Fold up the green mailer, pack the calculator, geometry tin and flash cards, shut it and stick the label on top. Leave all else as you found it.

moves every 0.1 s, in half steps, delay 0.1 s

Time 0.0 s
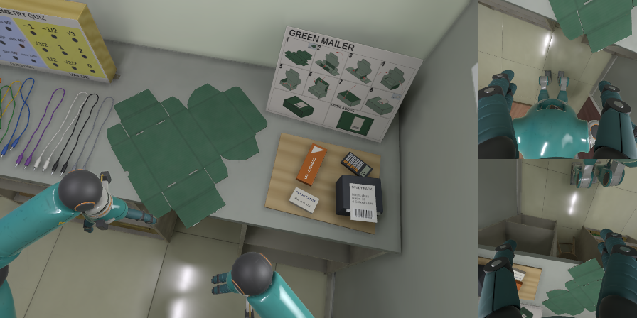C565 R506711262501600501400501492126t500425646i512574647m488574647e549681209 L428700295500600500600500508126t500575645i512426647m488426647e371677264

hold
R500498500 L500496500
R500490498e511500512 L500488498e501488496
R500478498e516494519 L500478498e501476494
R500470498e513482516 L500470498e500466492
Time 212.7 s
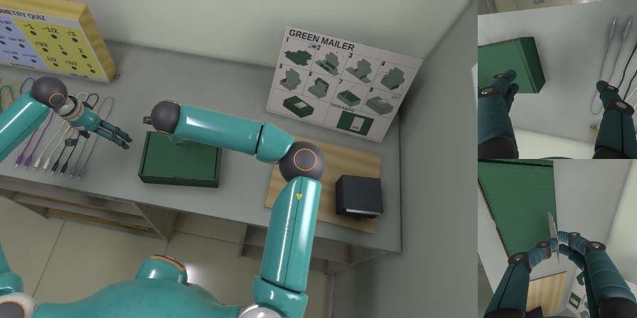C565 R460705364502591542504458590000t500493645i512506646m488507646e531653315 L402716362521598503406519526125t500572646i512430647m488430647e346676303

R500526502
R500528500
R501522494
R500520482504500499500m500494497
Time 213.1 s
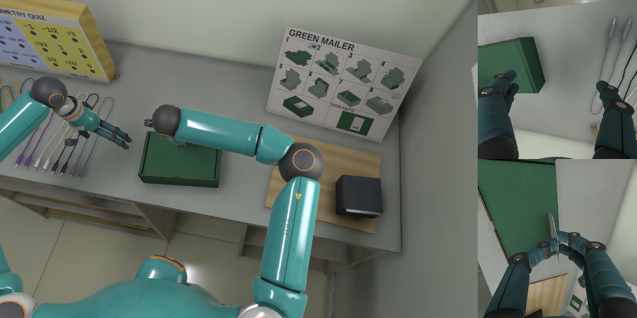C565 R460709364501591542504458590000t500493645i512506646m488507646e531656316 L402716362521598503406519526125t500572646i512430647m488430647e346676303

R498518470508500498500
R499524462510500498500
R498532460512500498500m500495498
R499540465514500497500
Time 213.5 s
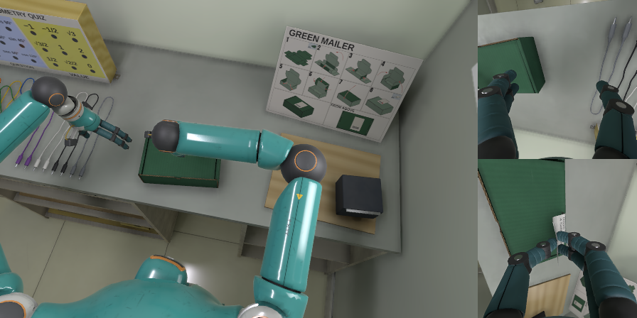C565 R459714359502588547504453588000t500492645i512506646m488506646e533657316 L402716362521598503406519526125t500572646i512430647m488430647e346676303

R498542470514500499500
R499542476512500500500e497516505
R500542482512500498500e493516505
R500538490e493518504
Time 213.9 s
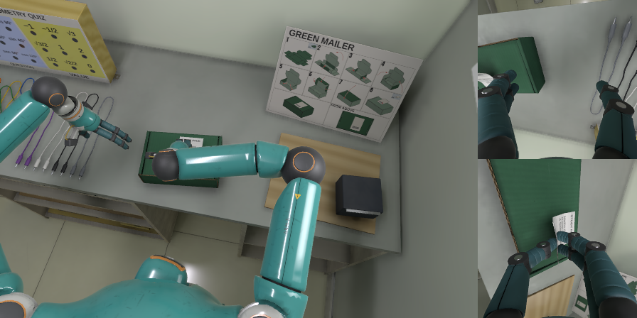C565 R459723352502583556504444583000t500492645i512506646m488506646e533661316 L402716362521598503406519526125t500572646i512430647m488430647e346677304

R499528496500500500500t500506497i500496498m500497499
R499514506484500501500t500502499i500499499m500499499
R501504514470500502500t500499500i500501500m500501500
R499498516464500503500t500497500i500502500m500502500
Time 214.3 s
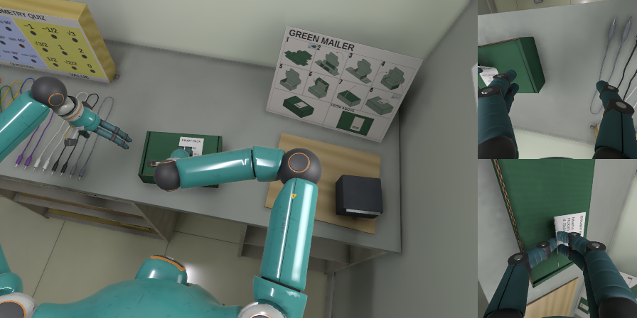C565 R459729351503584555503445584000t500493645i512507646m488506646e532664317 L402716362521598503406519526125t500572646i512430647m488430647e346676303

R499502515464500503500t500499500i500501500m500501500
R498506511464500503500t500497501i500502500m500502500
R498508511462500503500t500493501i500504500m500504500
R498512511462500503500t500482502i500513500m500514500
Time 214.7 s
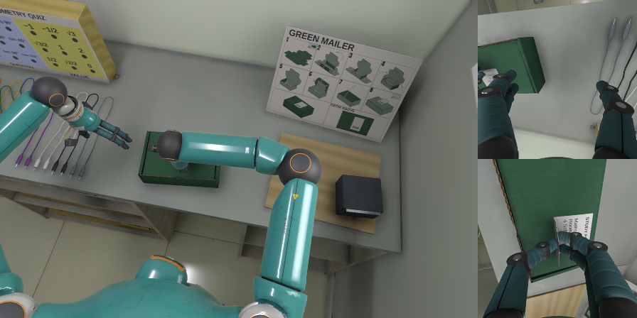C565 R460729354502595531504469595000t500493644i512509646m488509646e532665317 L402716362521598503406519526125t500572646i512430647m488430647e346676303

R498514511464498503500t500479502m500512500
R497518507464498503500t500479503m500508501
R497518507464500503500t500486501e469518508
R497510507472500503500t500492500i500502500m500502500e471512506
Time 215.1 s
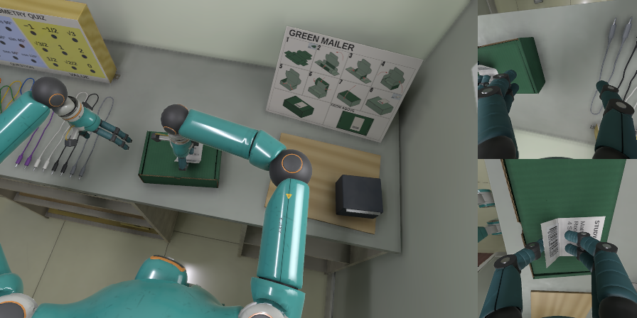C565 R460731354501600503504497600029t500474645i512520646m488520646e527669318 L402717362521598503406519526125t500572646i512430647m488430647e346677303

R498504500480500502500t500491499i500507500m500507500e478510502
R498504490492500502500t500494500i500508501m500509501
R499504486502500500500t500492500i500512501m500513501
R499504482504500499500t500488500i500517501m500519501
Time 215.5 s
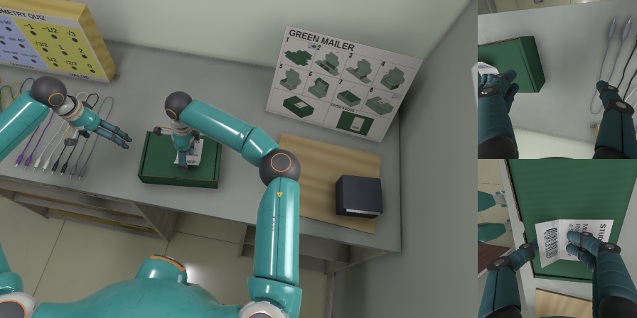C565 R459732354499599488505512599038t500467645i512523646m488522645e523671319 L402716362521598503406519526125t500572646i512430647m488430647e346676304

R500502482504500499500t500493500m500518501
R501504484504500499500t500495500i500522500m500524500
R501506485504500499500t500498500i500520499m500522499
R502506491i500518499m500519499
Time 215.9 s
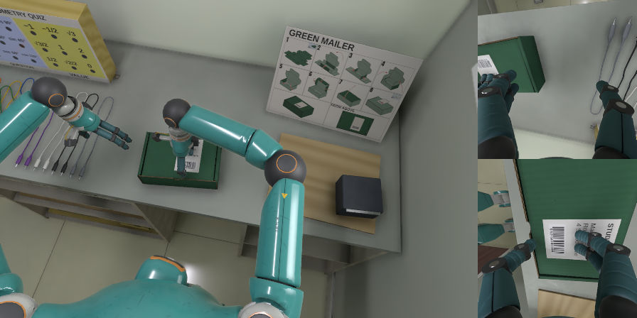C565 R459732350500600491504509600062t500458645i512537646m488537646e526670319 L402716362521598503406519526125t500572646i512430647m488430647e346676303

Rm500513499
Ri500506500m500508501
Ri500502500m500504501
Ri500499501m500501502
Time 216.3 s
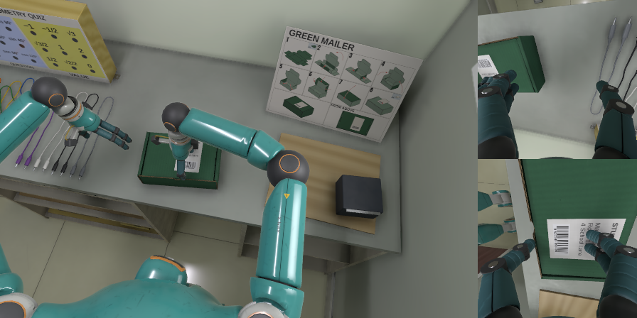C565 R459732349500600493504507600078t500456645i512552645m488551645e527670318 L402716362521598503406519526125t500572646i512430647m488430647e346677303

Ri500495501m500500501
Ri500491501m500499501
Ri500492501m500497502
Ri500493501m500496502
Ri500499500m500500501
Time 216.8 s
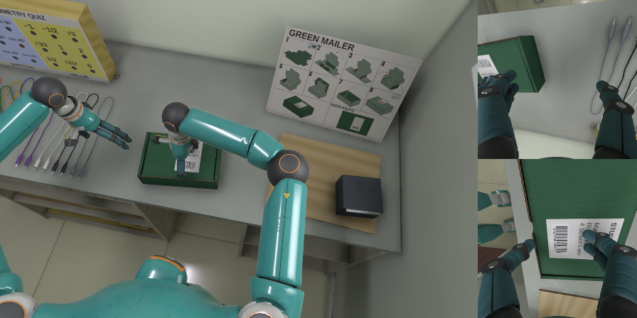C565 R459732349500600493504507600074t500456645i512545647m488549646e527669318 L402716362521598503406519526125t500572646i512430647m488430647e346677304

R503502495498500500500t500503501i500496500m500495501
R504492491502502500500t500503500m500495500
R507486513506504499500t500502500i500497500m500495500
R506488550510502500500i500499500m500496500
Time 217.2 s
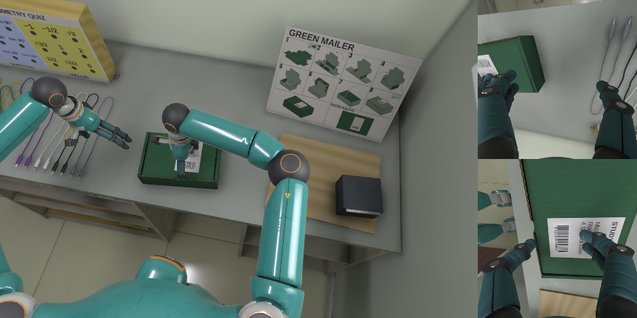C565 R459731349500600494505506600068t500458646i512541647m488546647e528669318 L402717362521598502406519526125t500572646i512430647m488430647e346677304

R505500558510500500500m500495500
R504514540508500500500t500503500i500498500m500498500
R501518518506500499500t500507499i500495499m500496499
R501516504t500499500i500500499m500498500
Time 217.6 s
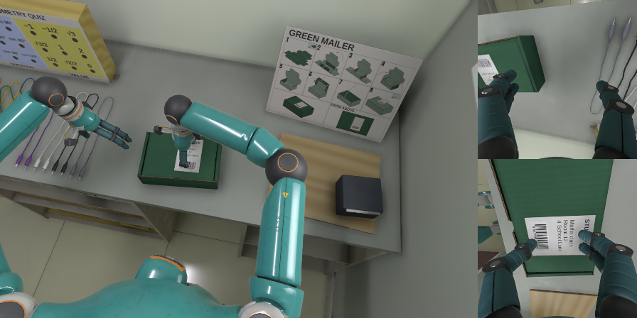C565 R460731358500600501506499600064t500459645i512540647m488542647e526669319 L402716362521598503406519526125t500572646i512430647m488430647e345676304

R500512500t500497500i500502500
hold
R500508498
hold
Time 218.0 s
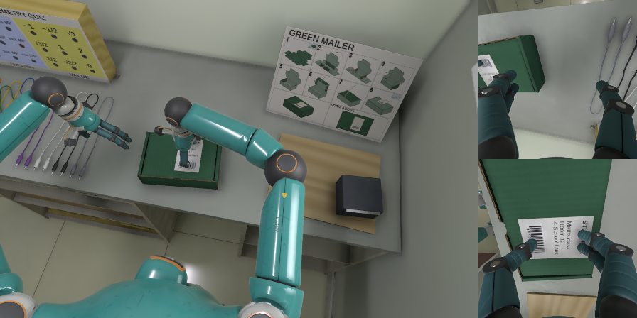C565 R460732359500600503506497600063t500459645i512540646m488540646e525670319 L402716362521598503406519526125t500572646i512430647m488430647e346676303

R500508500
hold
hold
R504482497
R507440495i500502500m500501501e509462496
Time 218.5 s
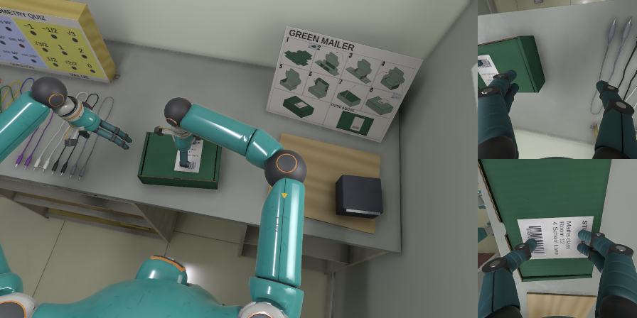C565 R460732359501600503506497600064t500459645i512540646m488540646e525670319 L402716362521598503406519526125t500572646i512430647m488430647e346677304

R528418488t500491500i500509500m500509500
R558428474t500487500i500513500m500513500
R579448466
R585456465t500494500
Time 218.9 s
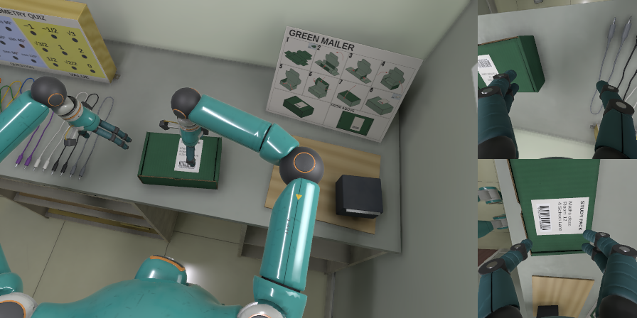C565 R469717355500600503506497600083t500450645i512549647m488549647e533662316 L402716362521598503406519526125t500572646i512430647m488430647e345676304

R587462465
R586464463e581476456
R566474473e558480464
R530488488
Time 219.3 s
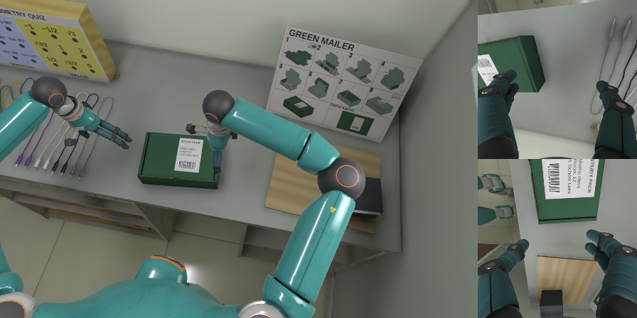C565 R488709348500600503506497600090t500446645i512553647m488553647e551657308 L402716362521598503406519526125t500572646i512430647m488430647e345676304

hold
hold
hold
hold
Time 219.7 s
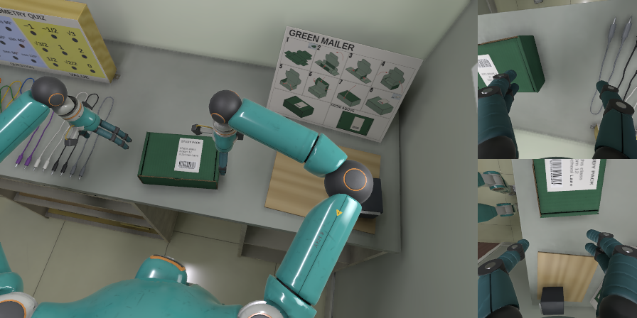C565 R490708347500600502506498600090t500446645i512553647m488553647e555656306 L402716362521598503406519526125t500572646i512430647m488430647e345677304

hold
hold
hold
hold
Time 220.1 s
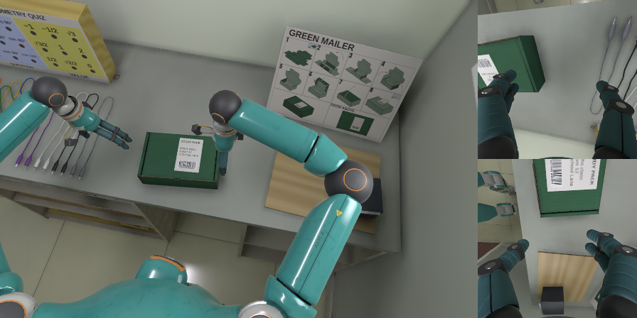C565 R490708347500600502506498600090t500446645i512553647m488553647e554656306 L402716362521598503406519526125t500572646i512430647m488430647e345676304

hold
hold
hold
hold
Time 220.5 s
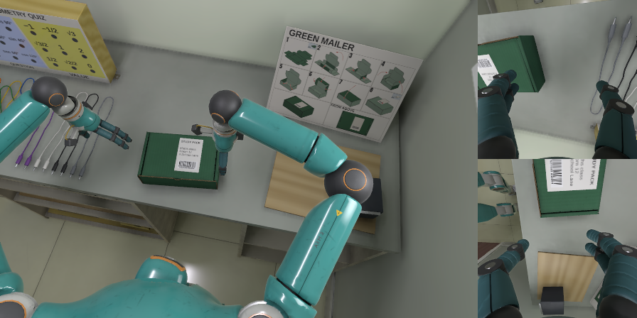C565 R490708347500600502506498600090t500446645i512553647m488553647e554656306 L402716362521598503406519526125t500572646i512430647m488430647e345676304

done
